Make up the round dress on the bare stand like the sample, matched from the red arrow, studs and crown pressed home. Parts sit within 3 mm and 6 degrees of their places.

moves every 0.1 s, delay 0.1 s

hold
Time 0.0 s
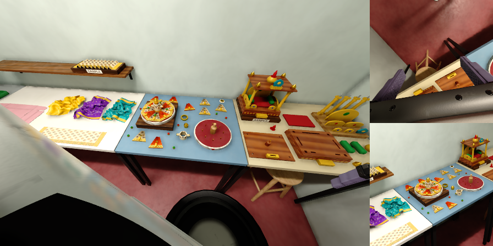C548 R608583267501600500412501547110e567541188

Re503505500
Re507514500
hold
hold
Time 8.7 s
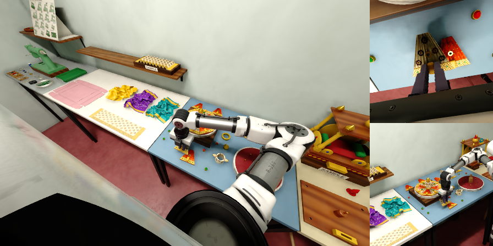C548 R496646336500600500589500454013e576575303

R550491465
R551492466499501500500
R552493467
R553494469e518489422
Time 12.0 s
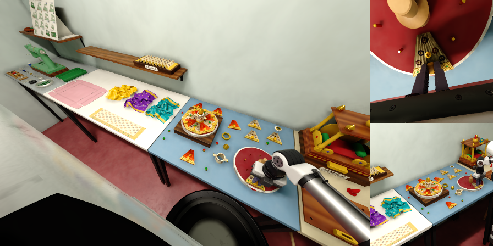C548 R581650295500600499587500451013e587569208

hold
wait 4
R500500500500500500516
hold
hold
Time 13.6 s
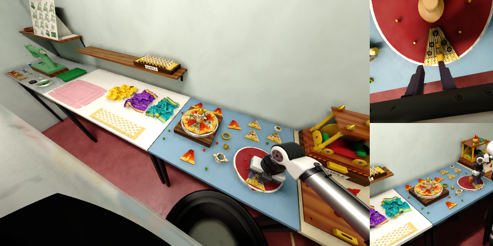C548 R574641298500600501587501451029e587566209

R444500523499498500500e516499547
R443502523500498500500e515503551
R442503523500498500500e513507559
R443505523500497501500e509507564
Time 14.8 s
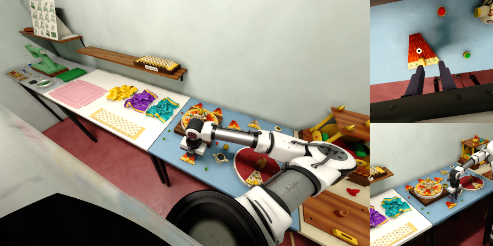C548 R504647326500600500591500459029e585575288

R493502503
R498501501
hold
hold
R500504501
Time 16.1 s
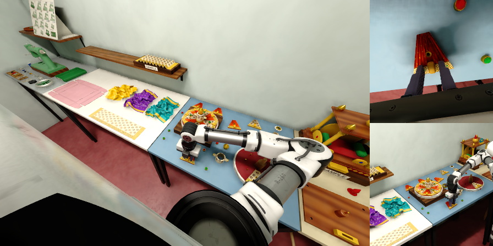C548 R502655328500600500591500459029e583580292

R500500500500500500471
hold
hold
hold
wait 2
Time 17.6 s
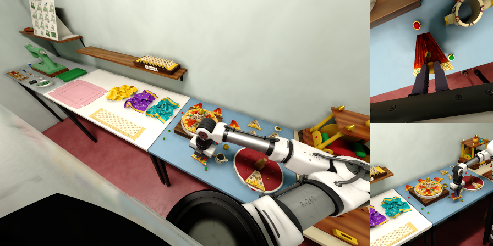C548 R523642322499600501577501436013e594570262

R555494485499520500500e505491440
R555497485500521500500e501494441
R556498485500521499500
R555500485500520499500
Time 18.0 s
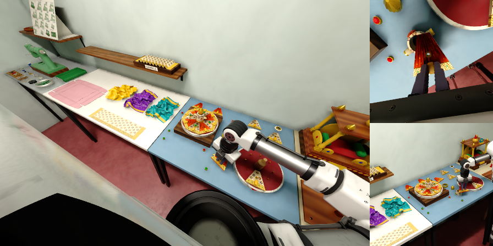C548 R544640316499600501558501418013e596569243

R551503486500519500500
R545506488500517500500
R532508491499512499500
R518508495499506499500
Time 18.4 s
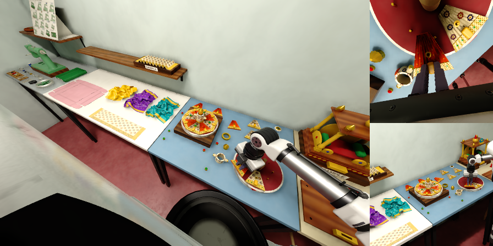C548 R566642310499600501532501405013e593570224

R508505498
R502502500500501500500
hold
hold
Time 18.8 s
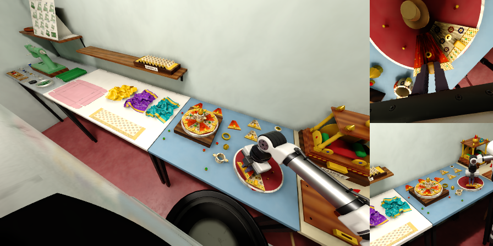C548 R571644309500600500526500404013e593571222

hold
R500502500e500497501
R499504500
R499506500
R500506501
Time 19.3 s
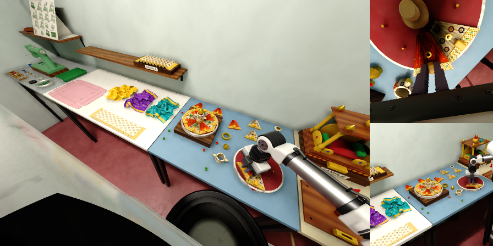C548 R570645309500600500527500404013e593570223

R500506501
R500505500
R500505500
R500506500
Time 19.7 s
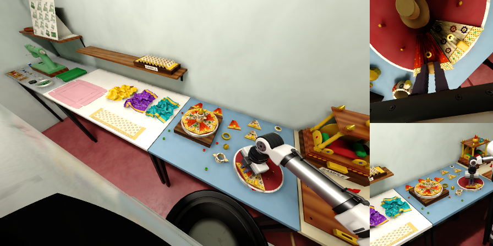C548 R570647309500600500527500404013e593571223

R500506500
R500505500
R500504499
hold
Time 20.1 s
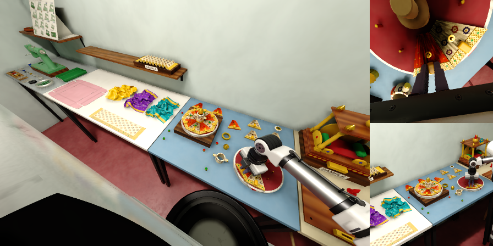C548 R570649309500600500527500404013e593573223

hold
hold
R500500500500500500516
hold
hold
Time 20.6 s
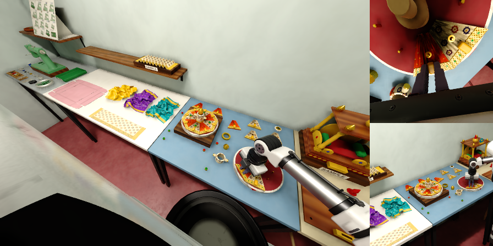C548 R570650309500600500527500404013e593573223

hold
hold
hold
R500498500
R500492500
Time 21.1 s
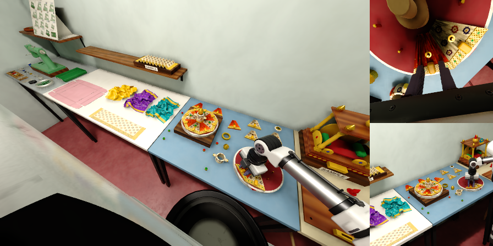C548 R570650309500600500527500404029e593573223

R502485502500499500500
R507477510500495500500
R513477521500491500500
R521486535500485500500e506492530
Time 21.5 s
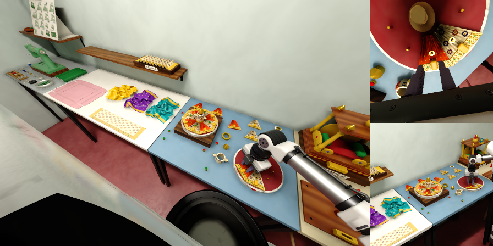C548 R573641313500600500533500406029e594569226

R527496544501481500500e506498540
R530502548501480499500e505504543
R530504548501479499500e504508543
R530506548501479500500e501508544
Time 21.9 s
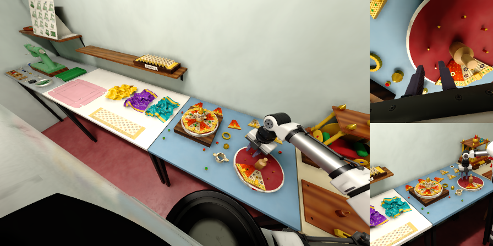C548 R583640330500600500555500417029e595568239

R530508547501479499500e499508545
R530510548500480499500e497512545
R530508547501480499500e494509546
R527511542501481499500e492509542
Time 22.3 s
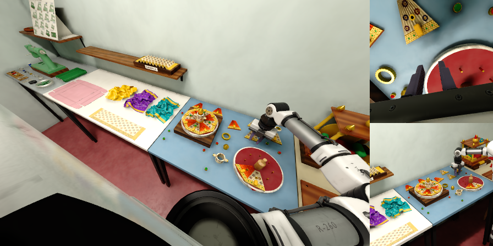C548 R596644350499600500578501437029e595574258

R523510535501484499500
R516508525501490499500
R509506514500494499500
R504504505
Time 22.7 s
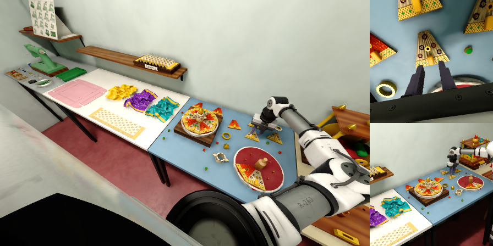C548 R604647363499600500589501454029e591576273

hold
hold
R500500500
R499501500
R498505499
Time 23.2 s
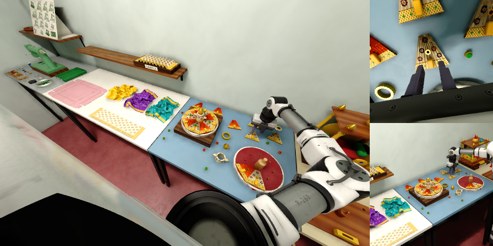C548 R604648364500600500589500455029e591577275

R497510497501501500500
R497515498
R499516499
R500513500
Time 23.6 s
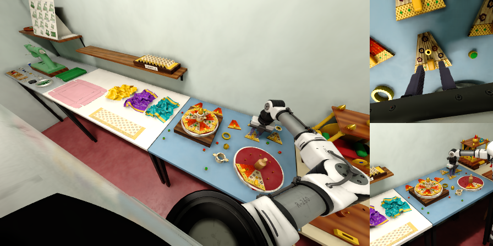C548 R603653363500600501589501454029e591580274

R500507500
R500503500
hold
hold
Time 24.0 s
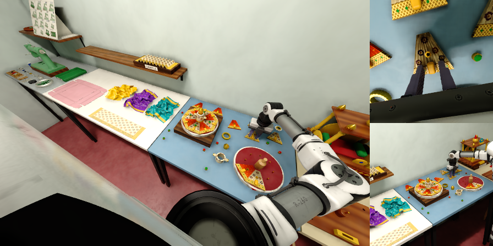C548 R603655363500600501589501454029e591581274

R500500500500500500471
hold
hold
hold
hold
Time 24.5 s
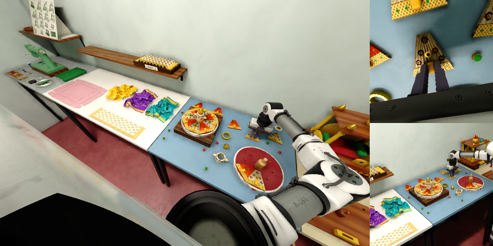C548 R603655363500600501589501454013e591581274

R499495500e500493500
R499487499499501500500
R492478496499508500500
R482472491500517500500
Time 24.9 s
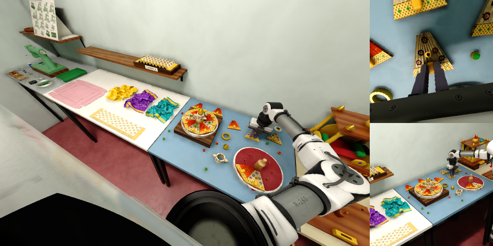C548 R603653363500600500588500453013e591579274

R474472486500526500500e506483482
R469477481500533501500
R467485477499537501500e505488477
R469490474499539501500e504488478
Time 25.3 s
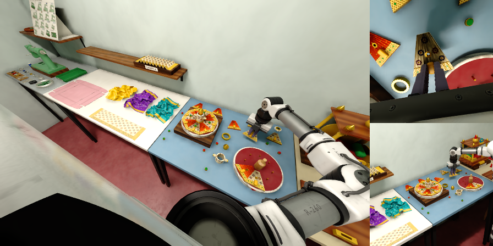C548 R592642356500600501562500422013e594573265

R471494471499539501500e504491475
R474497468499539501500e504495473
R477499466500539501500e503495471
R479503465500539501500e502498470
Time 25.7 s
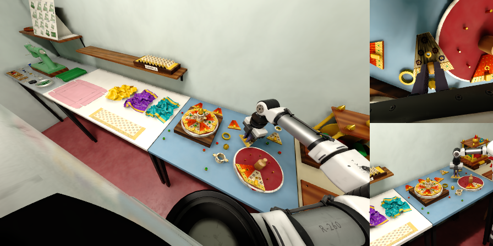C548 R580640344500600501510500400013e595570253

R483505465499537501500e501500471
R487507467499534501500e500500473
R491509474499525501500e500502477
R495509483499516500500e500502485
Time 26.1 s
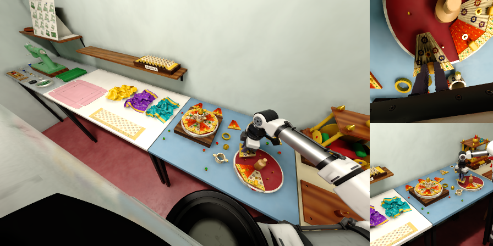C548 R574641331500600501464501407013e596569244

R497507492500508500500
hold
hold
hold
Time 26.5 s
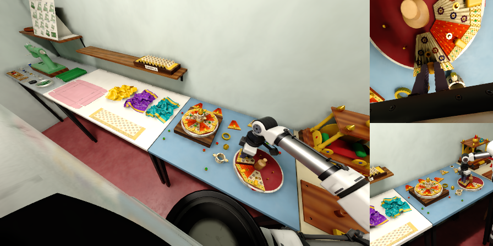C548 R572644326500600501450501413013e596570240

R500502500
R500504500
R499505500
R499506500
R499506500
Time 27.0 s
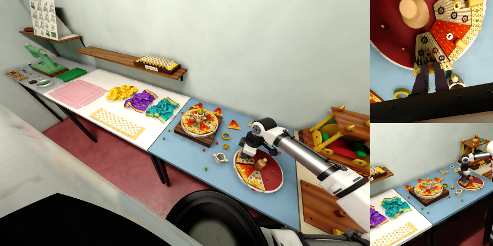C548 R572645326500600501450500413013e596571240

R500505500
R500505500
R500506500
R500506500
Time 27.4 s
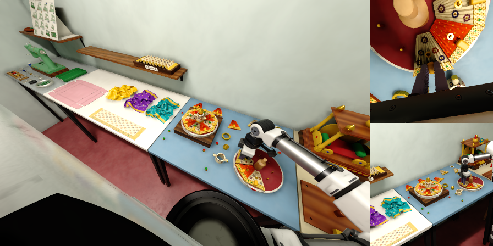C548 R572648326500600501450501413013e596573240

R500506499
R500506500
R500504500499500500500
R500500500500500500500
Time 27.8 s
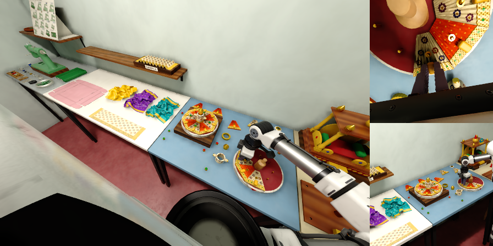C548 R572650326500600501450501413013e596574240

hold
hold
hold
hold
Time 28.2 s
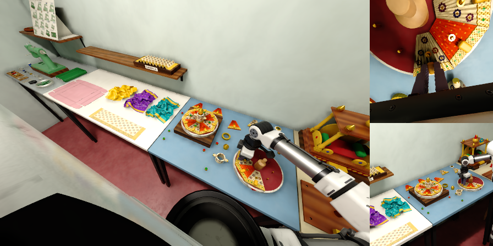C548 R572650326500600501450501413013e596574240

hold
R500500500499500500516
hold
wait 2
R500499500
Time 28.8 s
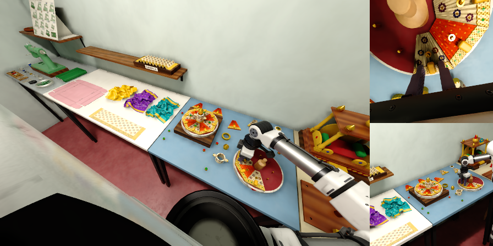C548 R572650326500600500450500413029e596574241

R500494500
R500487500500499500500
R499480508499495500500
R498475519499491500500
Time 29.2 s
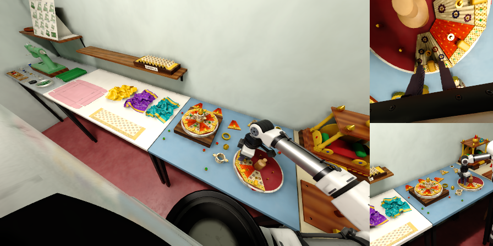C548 R572646327500600500451500413029e596571242

R496480533499484499500
R495489545499477498500e497492548
R494496551500474497500e494495554
R493498552500474497500e492499550
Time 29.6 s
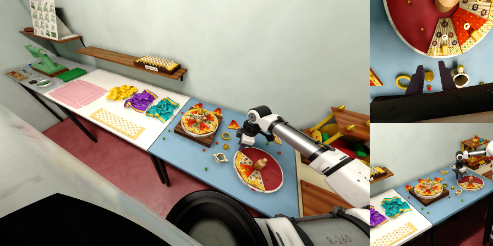C548 R570639342502600498476499403029e594568260

R493499552501474497500e489502549
R494500553501474497500e486502548
R494501553501474497500e484503545
R494502553501473497500e481505545
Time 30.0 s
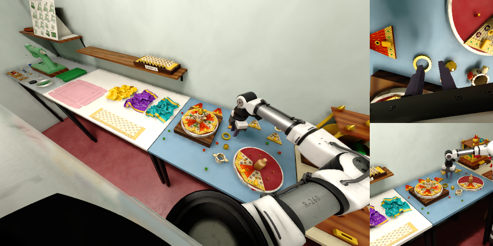C548 R567639361506600500510499400029e590569276

R494503553502473497500e480507541
R493504553502474497500e477507541
R493505553503474497500e475507540
R493506553503474497500e473508537
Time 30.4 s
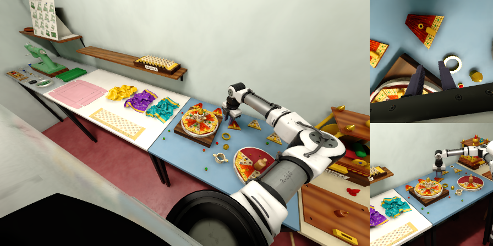C548 R564640384509600504547499412029e581571295

R494507553503474498500e470509537
R493509553503474498500e465511538
R494511550503476498500
R495512544503478498500
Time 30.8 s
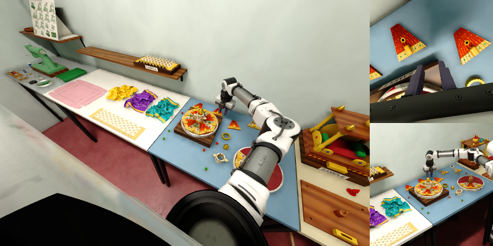C548 R561643406508599510577500436029e568575311

R497513531503485498500
R499512518502491499500
R500509508
hold
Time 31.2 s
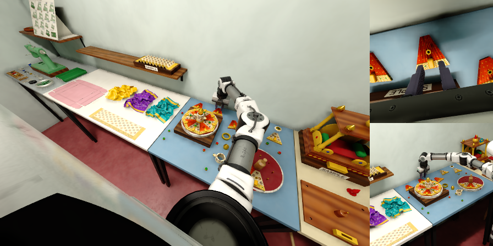C548 R559648419507599514590500456029e555580321

hold
hold
R499505498
R497510496501501500500
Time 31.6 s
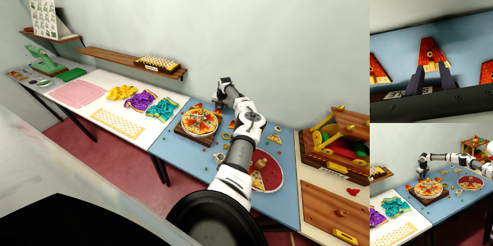C548 R558649420507599515590500456029e554581321

R498515496
R499516498
R500513499
R500508500
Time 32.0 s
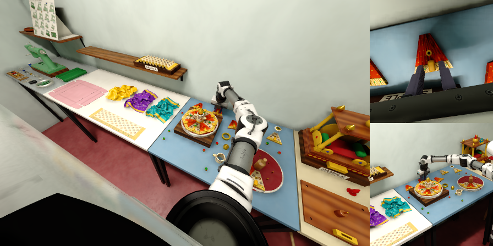C548 R558655419507599515590500456029e556584320

hold
hold
hold
hold
R500500500500500500471
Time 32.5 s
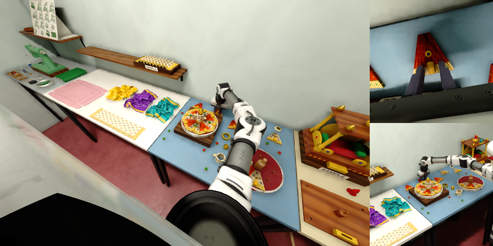C548 R558657419507599515590500456029e555585320

hold
hold
hold
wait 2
R500499500
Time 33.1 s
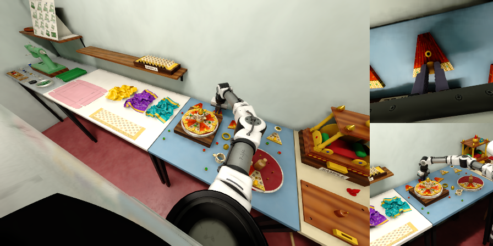C548 R558657419507599515590500456013e555585320

R501494499500501500500
R504487497500504499500e505489499
R512481491500513500500
R521479485500523500500
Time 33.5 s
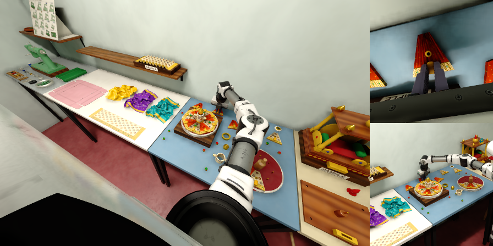C548 R559653418509598515587500451013e556583320

R528482479499531500500
R531485476499535500500
R532489474500537500500e518489486
R532491473500538500500e517488484
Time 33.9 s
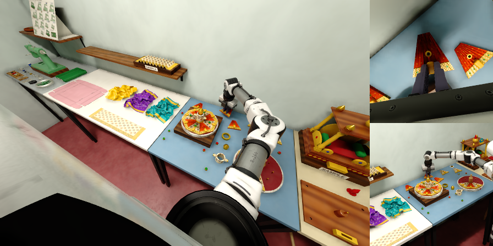C548 R573645408515598509550500414013e566577313

R530492472500539500500
R529494471500539500500
R528495470500539500500
R526496469500539501500
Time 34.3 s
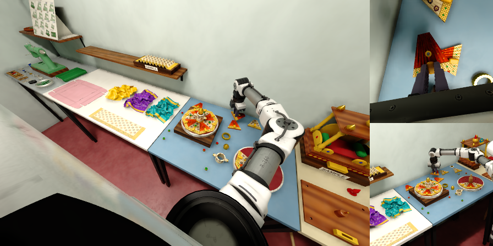C548 R584642397518598500503500400013e571574308

R524496469500539501500
R523497468499539500500
R522497467499540500500
R521498467500540500500
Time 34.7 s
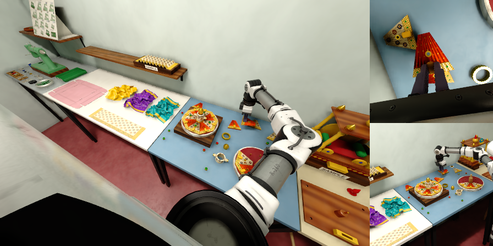C548 R594640383515598490447500415013e578574300

R519499466500539500500
R518499466500539500500
R517499465500540500500
R515500465500540500500
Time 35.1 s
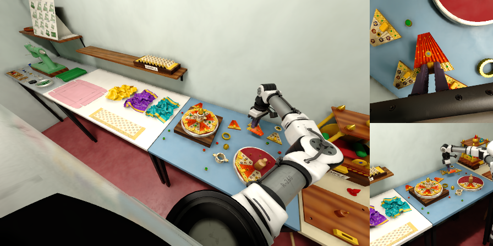C548 R603639367506598484406500465013e586576287

R513500464499539501500
R513500464500539501500
R512501463500539500500
R510502463500539500500
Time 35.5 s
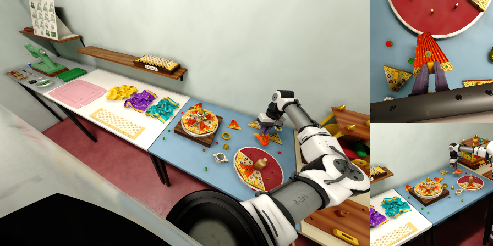C548 R608640353497598483401500515013e590578277

R509502463499539500500
R508503462499539501500e509472462
R507503462500539500500e508469459
R507502461500539500500e505487456
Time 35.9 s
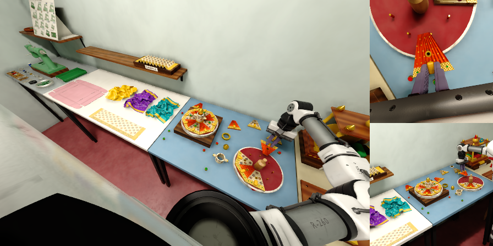C548 R612642338489598486425501566013e594578261

R504506465500536501500e503504458
R504506469500531500500e501502462
R502506477500522500500
R501505486500513500500
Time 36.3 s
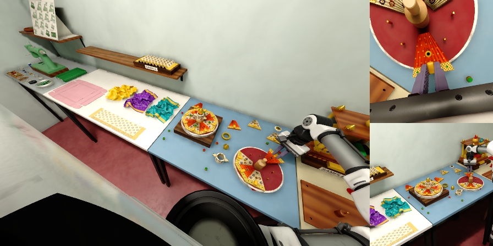C548 R614643323484599494468500595013e596575241

R500504494500506500500
hold
hold
hold
R500501501
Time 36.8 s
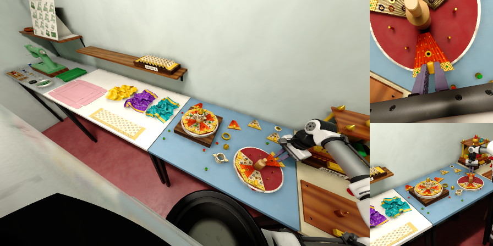C548 R614644321483599495474500596013e596575238

R500504501
R499506501500499500500
R499506500
R500505500
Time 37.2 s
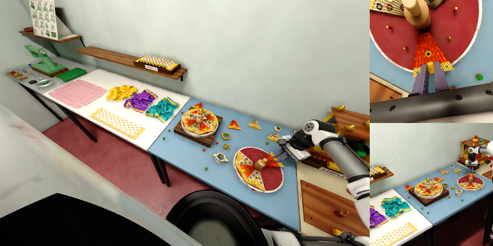C548 R614646321483598495473500596013e596576239

R500505500
R500506500
R500506500
R500505500
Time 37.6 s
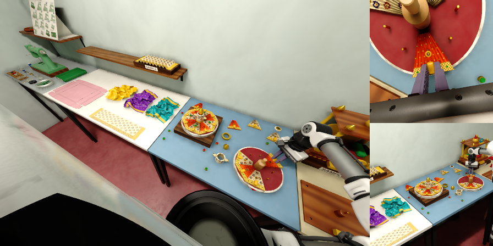C548 R614649321483599495473500596013e596578239

R500505500
R500505500
R500504500
hold
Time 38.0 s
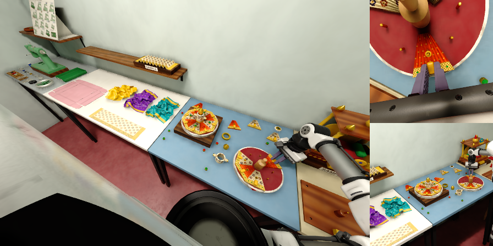C548 R614650321483598495473500596013e596579239

hold
R500501500500500500516
hold
hold
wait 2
